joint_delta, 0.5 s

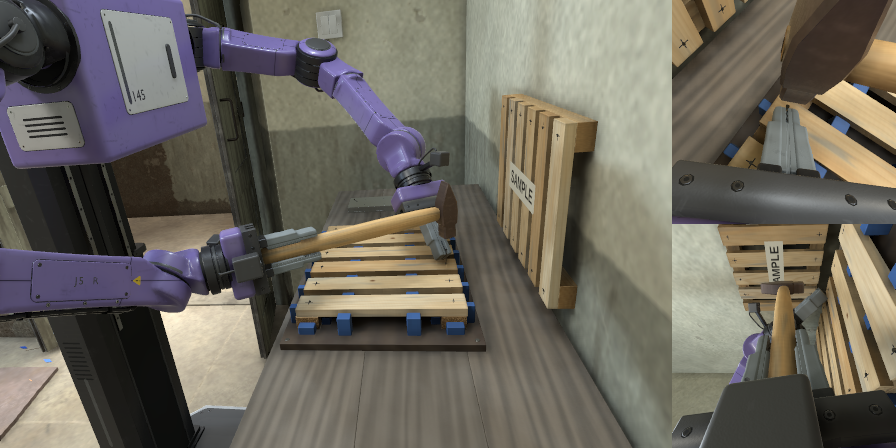R joints 12 67 103 124 105 -61 -134, 400 -146 937, 89 45 4, 11 -13 -99, 25. L joints 79 20 65 72 104 20 -32, 598 -29 865, 31 -62 -72, -90 -44 0, 0. Torso joints 832. Base. Camera 554 -709 1193, -18 91 -36, 98 15 -10

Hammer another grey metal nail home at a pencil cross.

R500494499491484490515475 L498497498496500503500515 B500500500
